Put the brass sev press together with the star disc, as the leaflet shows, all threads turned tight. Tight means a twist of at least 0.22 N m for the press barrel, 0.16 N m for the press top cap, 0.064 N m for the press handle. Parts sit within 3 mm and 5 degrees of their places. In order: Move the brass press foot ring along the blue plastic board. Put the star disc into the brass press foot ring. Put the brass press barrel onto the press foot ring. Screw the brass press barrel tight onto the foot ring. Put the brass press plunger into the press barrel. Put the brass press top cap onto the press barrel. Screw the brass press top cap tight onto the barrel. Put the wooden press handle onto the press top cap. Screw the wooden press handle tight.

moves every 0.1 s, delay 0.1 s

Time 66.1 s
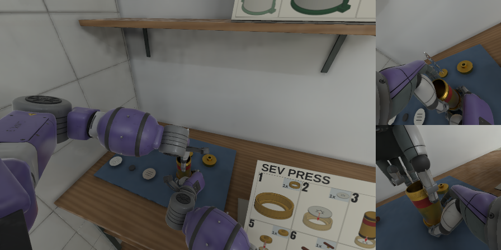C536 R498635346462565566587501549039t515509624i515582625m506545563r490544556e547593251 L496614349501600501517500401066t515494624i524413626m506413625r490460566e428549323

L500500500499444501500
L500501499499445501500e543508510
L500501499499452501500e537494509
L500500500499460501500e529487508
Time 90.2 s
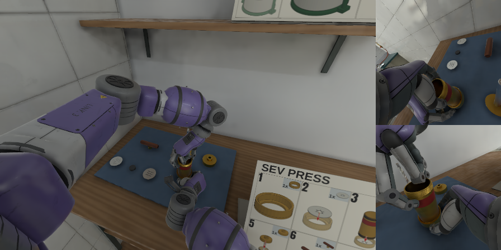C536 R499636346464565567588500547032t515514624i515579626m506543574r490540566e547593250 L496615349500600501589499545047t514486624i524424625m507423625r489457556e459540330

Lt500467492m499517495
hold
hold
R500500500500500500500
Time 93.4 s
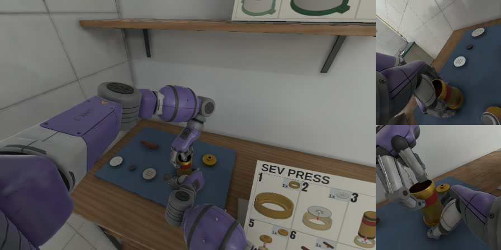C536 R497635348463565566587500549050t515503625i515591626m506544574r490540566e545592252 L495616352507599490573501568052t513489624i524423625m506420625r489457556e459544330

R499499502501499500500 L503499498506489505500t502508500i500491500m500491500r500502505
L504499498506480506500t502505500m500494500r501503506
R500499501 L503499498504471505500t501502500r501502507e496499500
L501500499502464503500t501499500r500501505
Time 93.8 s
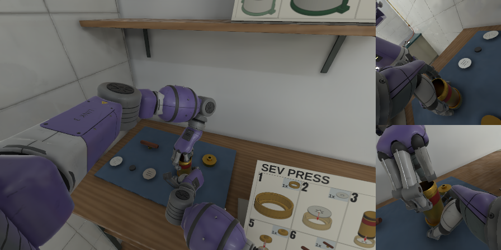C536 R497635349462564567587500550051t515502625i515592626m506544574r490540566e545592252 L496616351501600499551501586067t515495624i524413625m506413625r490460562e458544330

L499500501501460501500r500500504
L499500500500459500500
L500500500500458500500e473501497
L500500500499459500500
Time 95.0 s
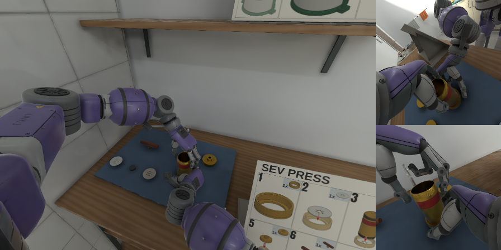C536 R497635349462564567587500550051t515502625i515592626m506543574r490540566e545592252 L496616351500600500415500553066t515494624i524413625m506413625r490460566e426544323

hold
Rm500500501
hold
Rt500502500i500499500m501500501 Lt500497500i500503500m500503500
R500501501502500502500t500507500i500493500m501500500 Lt500491500i500509500m500508500
R500503501505500503500t500511500i500490500 L501500500t500488500i500512500m500512500
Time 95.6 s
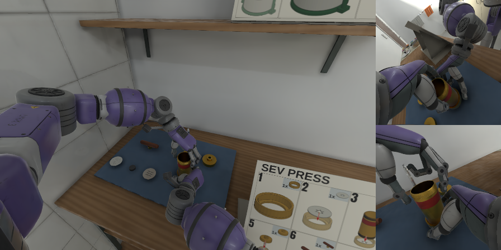C536 R497635349462564567587500550049t515503625i515591626m506543574r490540566e545592252 L496616351500600500413500549063t515493624i524415625m506414626r490460566e424543322

R500504501505500503500t500510500i500490500 Lt500488500i500511500m500512500
R499503500505500503500t499500500i500499500 Lt500499500i499500500m500501500
R499503500t500509500i500489500m500500498r500500498 Lt500490499i499503499m500503498r500500499
R499502501502500501500t501520498i501479498m500500497r500500497 Lt501479497i499508499m500508497r500500497
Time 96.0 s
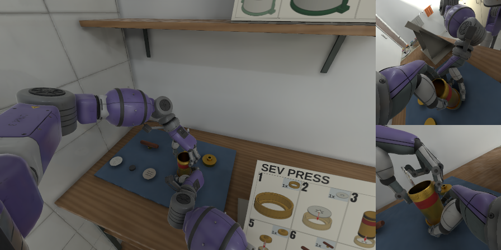C536 R497635350459557571587500550041t515509625i515587626m506543574r490540566e545593251 L496616351500600500413500549050t515487625i524422626m507422626r490460566e424543322

Rt502525497i502474497m500500497r500500497 Lt502472494i499513498m499513496
R499501500t502527496i503471496m500500497r500500497 Lr500500497
Rt502527495i503471495m500500497r500500497 Lt501472493i498515497m499515496r500500497
Rm500500497r500500497 Lt501472494
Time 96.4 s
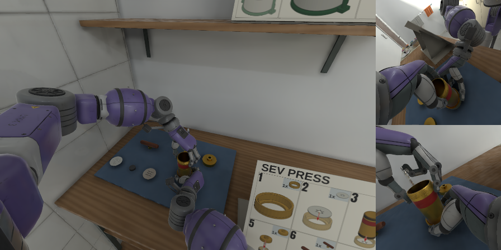C536 R497636350459556572587500550038t515511625i515585626m507543570r490540563e545594250 L496616351500600500413500549048t516485624i524422625m506422625r490460563e424543322

Rm500500497r500500497 Lr500500497
hold
Rm500500497r500501497 Li499514498m500514497r500499497
hold
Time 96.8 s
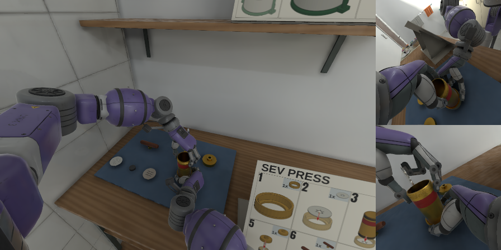C536 R497636350459556572587500550038t515511624i515585625m507543567r490540559e545594250 L496616351500600500413500549048t516485624i523423625m506422625r490460559e424543322

Lt501469492i499515497m500515496r500499498
Rm500501498r500501499 L500502500t501468492i499516497r500499499
L500504500500502500500t501467492r500499499
L500505500500504500500r500499499
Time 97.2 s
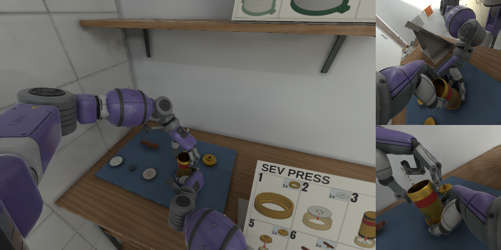C536 R497636350459556572587500550039t516511624i515585625m507544563r490542556e545594250 L496616351500600500413500550047t516485624i524423625m506423625r490458557e424544322

Rm500501499r500501499 L500505500500507500500
L500505500500510500500
L500504500499512500500
L500504500499513500500t497467491r500499500
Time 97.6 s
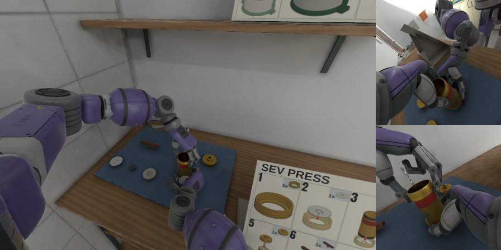C536 R497636350459556572587499549039t516511624i515585625m507545562r490543555e544594250 L496616351500600500420500560047t519486625i524423625m505424625r490457556e427544324

L500504499500514500500
R500500500500500500500 L500500500500500500500t494467491
Lt492467492
Rt499527495i503472496
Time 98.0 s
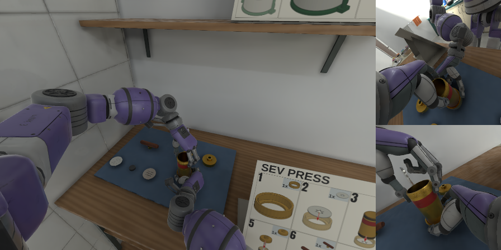C536 R497636350460556573587499549039t517511625i515585625m507545562r490543555e544594250 L496616351500600499422500562047t518485624i524423625m505423625r490456556e428545324

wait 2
Lt497469492i499515497m501513496
Lt497485498i500507499m501507499
Lt499500500i500499500m499500500
Lt499501500m499499500
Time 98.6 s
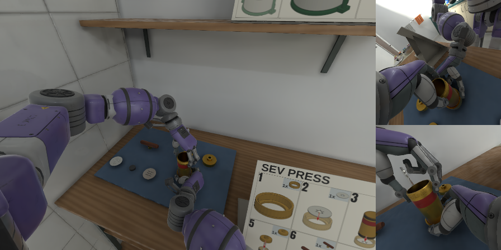C536 R497636350460556573587499549039t516511624i515585625m507545562r490543555e544594250 L496616351500600500422500562049t519487625i524422625m506423626r490456556e428545324

L500499501t499501500i500499500m500498500
L500490501t499501500i500498500m500498500
L500479501500499500500t499502500i500497500m500497500
L500469503500490500500t498508500i500491500m500492500r500502504
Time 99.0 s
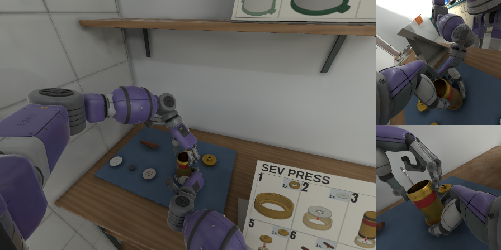C536 R497636350460556572587500549039t515511624i516585625m507545562r490543555e544594250 L497611352500600500422501562054t518489625i524420625m505420625r490456556e427543324

L500466507500479500500t497507500i500493500r500501505
L501470512500470500500t498504500m501495500r500501505e480484491
L502475517500464500500t498500500r500501505
L503482521500462500500t499499500r500501504
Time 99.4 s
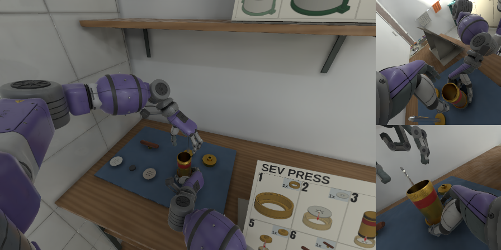C536 R497636350460556572587500549039t515511624i515585625m507545562r490543555e544594250 L497599357500600500404500527067t516495625i524413625m506413625r490458562e420537321

L504489523500462500500t499499500r500501504
L504492524500461499500
L503495525500460499500t500499500
L503497527500462500500e502492502
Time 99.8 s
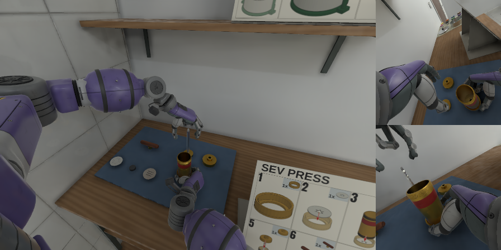C536 R497636350459556572587500549039t515511624i516585625m507545562r490543555e544594250 L499595367500600500404500471066t515494625i524413625m506413625r490459566e416535319

L504498526500465500500e509492506
L504498524500470500500
L503497521500477500500
L502500515500486500500
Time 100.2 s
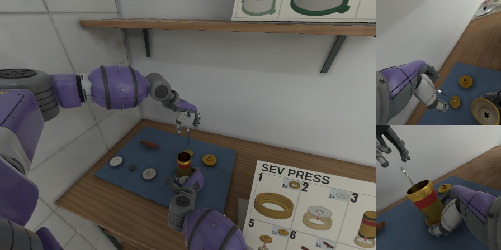C536 R497636350459556572587500549039t515511624i516585625m507545562r490543555e544594250 L500594377500600500425500434066t515494625i524413625m506413625r490459566e420533321

Rt500526496i502473496 L502499510500491500500
L501500505500495500500
L500500503
L500500502500499500500
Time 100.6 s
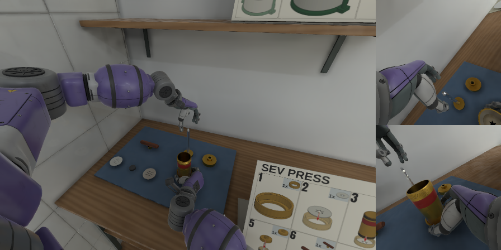C536 R497636350459556572587500549039t515511624i515585625m507545562r490543555e544594250 L500594380500600500431500428066t515494625i524413625m506413625r490459566e422533322

hold
hold
hold
L499508500t500496500i500506500m500506500
L498517500t500490500i500511500m500511500
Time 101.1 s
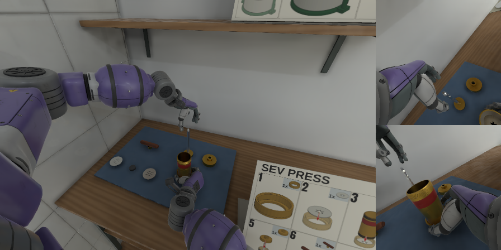C536 R497636350459556572587500549039t515510624i515585625m507545562r490543555e544594250 L501594380500600500432500427066t515494625i524413625m506413625r490459566e422533322

L498521500t500489500i500512500m500512500
L500520500t500490500i500512500m500512500
L500515500t500490500i500505500m500505500
L500509500t500492500i500505500m500505500
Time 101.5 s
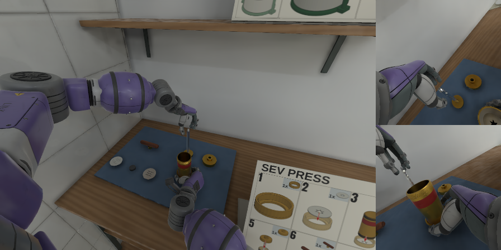C536 R497636350459556572587500549039t515510624i515585625m507545562r490543555e544594250 L500601380500600499431500427042t515483625i524426625m506426626r490459566e423535322

L499505500t500498499m500503499
L500503500t501490498i499509499m500508498r500500498
Lt500498500i500501500m500501500r500501500
Lt500491498i499503499m500503499r500500499
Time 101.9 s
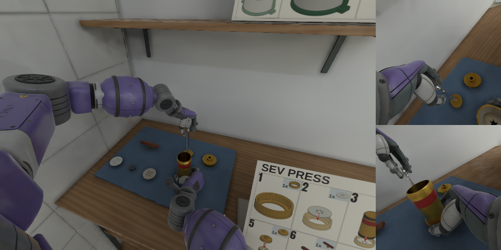C536 R497636350459556572587500549039t515510624i515585625m507545562r490543555e544594250 L500604380500600500431500427024t516473624i523434625m506434624r490459565e423536322

Lt499503501i500497500m500497501r500500501
hold
hold
Lt500496500i500503500m500504500
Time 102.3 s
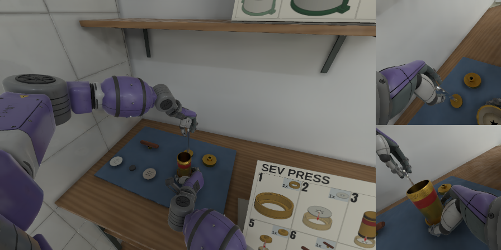C536 R497636350459556572587500549039t515510624i515585625m507545562r490543555e544594250 L500604380500600500431500427027t515474624i523432625m506432625r490460566e423536322

Lt500494500
Lt500494500i500504500m500505500
Lt500496500i500503500m500505500
Lt500496500i500503500m500505500
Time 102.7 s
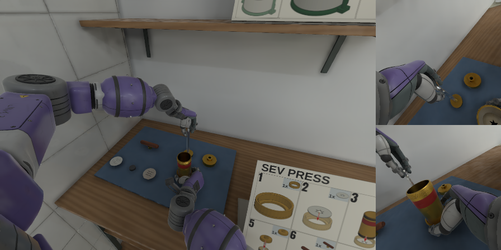C536 R497636350459556572587500549039t515510624i515585625m507545562r490543555e544594250 L500604380500600500431500427017t515468625i523436625m506437625r490460566e423536322

Lt500496500i500504500m500505500
Lt500495500m500505500
Lt500501500i500504500m500505500
Li500504500m500505500
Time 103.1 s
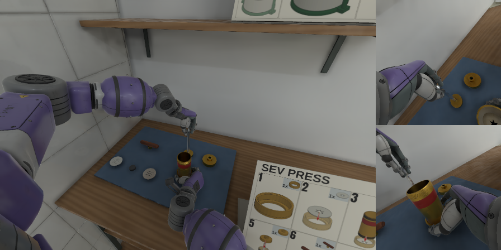C536 R497636350459556572587500549039t515510624i515585625m507545562r490543555e544594250 L500604380500600500431500427008t515464625i523440625m506443625r490460566e423536322

Lm500505500
Li500504501m500504500
Li500504501m500501500
Li500506500
